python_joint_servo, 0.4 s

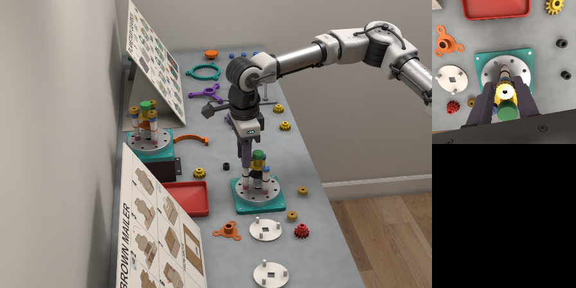R joints 75 104 -90 97 -76 89 16, 708 -228 925, 0 0 -100, 11 -99 0, 29. Torso joints 581. Base. Camera 900 930 1740, -9 -83 -55, -99 12 -3
arm.servo_j([1.317, 1.818, -1.565, 1.699, -1.326, 1.549, 0.273])
arm.gripper.move(0.029)
torso.move(0.581)
base.move(0.000, 0.000, 0.000)

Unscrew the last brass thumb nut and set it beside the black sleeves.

arm.servo_j([1.325, 1.889, -1.626, 1.700, -1.263, 1.479, 1.152])
arm.gripper.move(0.014)
